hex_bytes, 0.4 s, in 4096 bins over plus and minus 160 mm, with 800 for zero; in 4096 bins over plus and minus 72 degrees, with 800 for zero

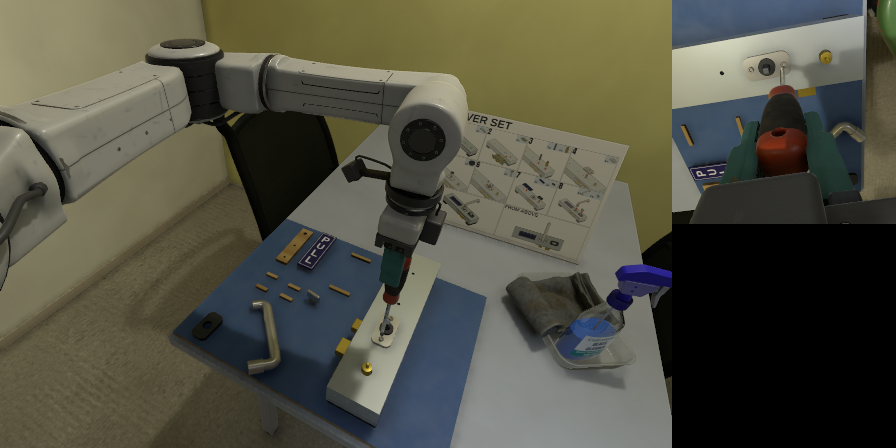R 110 396 372, 0 100 1, -44 1 -90, 32. Base. Camera 1415, 4 65 76, 100 -6 0

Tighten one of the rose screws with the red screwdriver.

80F82A7F77F5803253C31800800800
